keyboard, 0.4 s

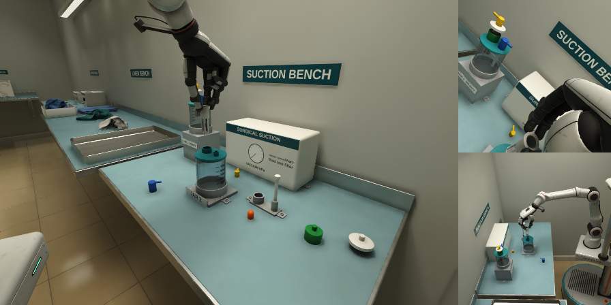R -76 86 655, 2 100 3, 52 -4 85, 24, tips 22 43 176, 34 88 178, 9 88 178, -14 60 80, -31 59 72. Base. Camera 393, 0 35 94, 100 -1 0

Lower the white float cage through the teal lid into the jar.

> d1 f33 w1 k1 j1 x15
